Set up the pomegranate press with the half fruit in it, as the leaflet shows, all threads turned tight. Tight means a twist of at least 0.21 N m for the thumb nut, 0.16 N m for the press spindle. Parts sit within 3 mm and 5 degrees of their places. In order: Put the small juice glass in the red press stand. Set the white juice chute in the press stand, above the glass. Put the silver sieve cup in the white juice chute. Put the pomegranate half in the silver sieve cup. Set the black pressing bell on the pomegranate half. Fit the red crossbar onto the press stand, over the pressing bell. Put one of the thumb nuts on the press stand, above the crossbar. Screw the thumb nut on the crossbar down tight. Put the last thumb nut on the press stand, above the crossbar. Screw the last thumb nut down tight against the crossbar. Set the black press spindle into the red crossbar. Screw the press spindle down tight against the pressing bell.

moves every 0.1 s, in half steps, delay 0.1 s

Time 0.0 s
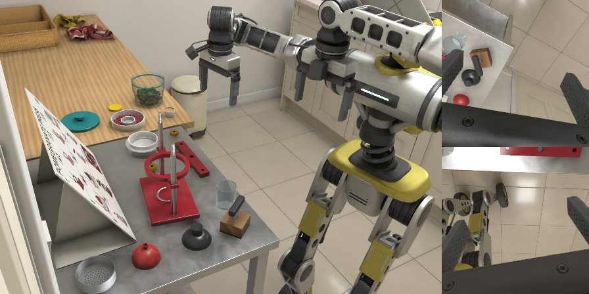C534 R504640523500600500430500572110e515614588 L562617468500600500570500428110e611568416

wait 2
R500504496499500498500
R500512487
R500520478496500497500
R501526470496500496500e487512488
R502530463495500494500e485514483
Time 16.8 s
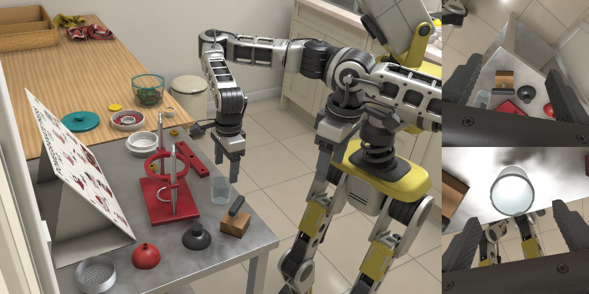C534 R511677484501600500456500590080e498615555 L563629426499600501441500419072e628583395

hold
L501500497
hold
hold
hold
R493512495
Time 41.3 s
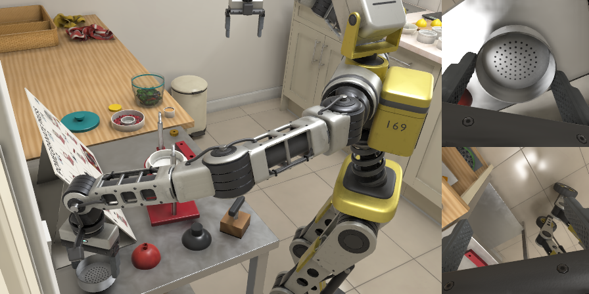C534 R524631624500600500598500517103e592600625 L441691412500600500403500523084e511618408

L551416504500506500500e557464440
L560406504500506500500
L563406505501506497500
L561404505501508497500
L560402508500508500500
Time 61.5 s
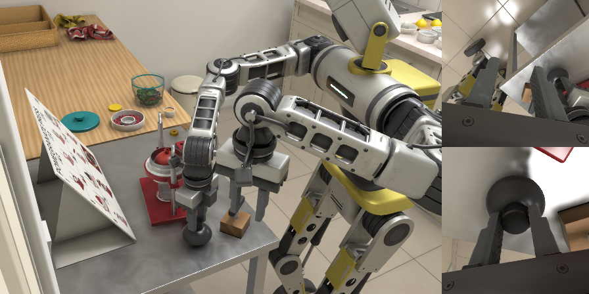C534 R495684446500600500551500586029e505619517 L519630394500600500410500544036e586595376

R512410547500482500500
R516412564502474499500
R511414572501468497500
R500416576501464497500
R485420577502460499500
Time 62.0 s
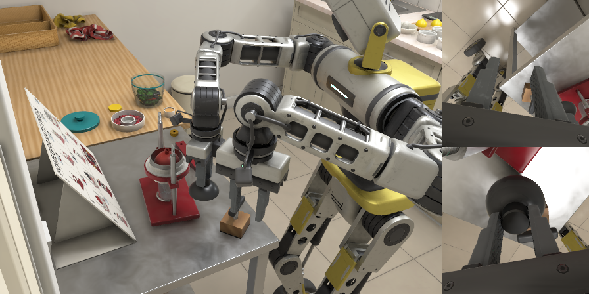C534 R497660463500600500528500596029e500606535 L519630394500600500410500544036e586595376

R468424574500456500500
R444434566500452500500
R423448556502450499500
R410470540502452499500
R410492525500458500500
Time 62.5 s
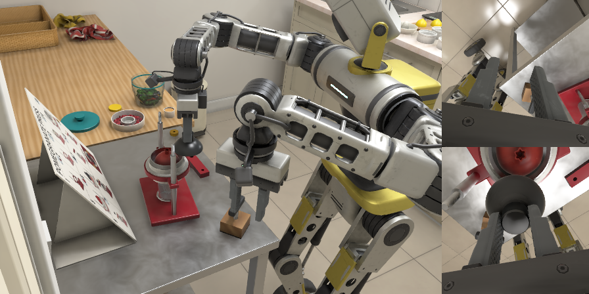C534 R481644479500600500484500599029e500601548 L519630394500600500410500544036e586595376

R436514512500474500500
R469526504501488502500
R491520500
hold
hold
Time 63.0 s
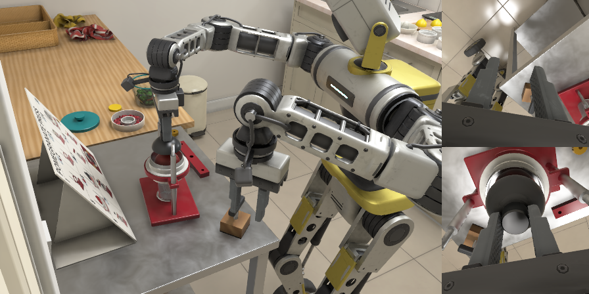C534 R472648481500600500472500596029e499603547 L519630394500600500410500544036e586595376

R500500500
R500502500
R499514498
R499528498e499506503
R499528498
R500522500
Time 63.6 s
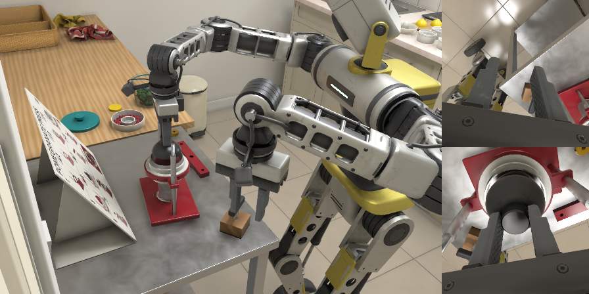C534 R472652481500600500472500596029e499604547 L519630394500600500410500544036e586594376

R500524500
R500524500
R500520500
R500514500
R500506500
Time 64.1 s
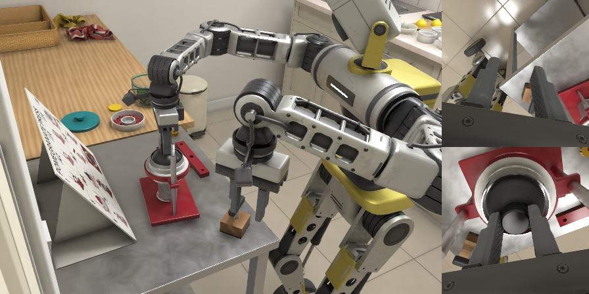C534 R472658481500600500472500596029e499607548 L519630394500600500410500544036e586595376

hold
hold
hold
R500502500500500500521
hold
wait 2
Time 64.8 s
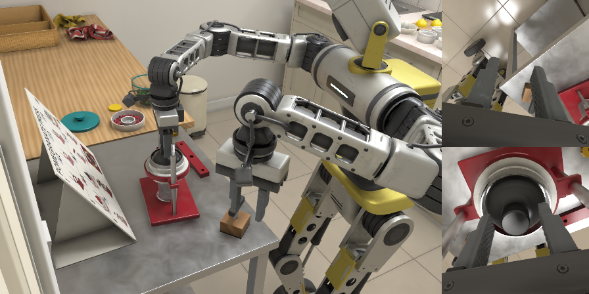C534 R472658481500600500472500596050e499607548 L519630394500600500410500544036e586595376

R500496500
R500478500
R504460504500502500500
R526458521500516500500
R550470542500534500500
R563500560500550500500
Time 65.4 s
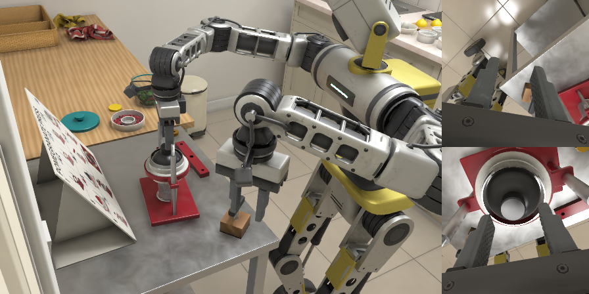C534 R476651484500600500480500598050e499603554 L519630394500600500410500544036e586595376

R566532570499560498500
R554558576501566497500
R535572579501570497500
R518580581502570499500e524526575
R503580581500566500500
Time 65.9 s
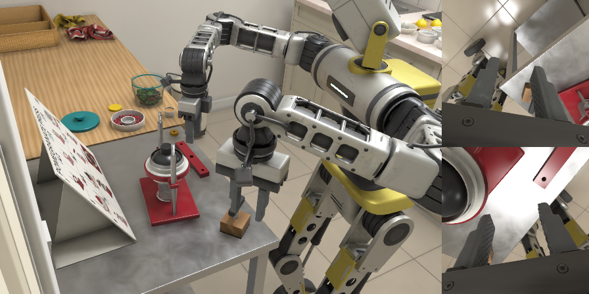C534 R489663503500600500538500592050e504609576 L519630394500600500410500544036e586595376

R489576581500562500500
R483574582500556500500
R477568580500550500500
R475560575500544500500
R481548556502530499500
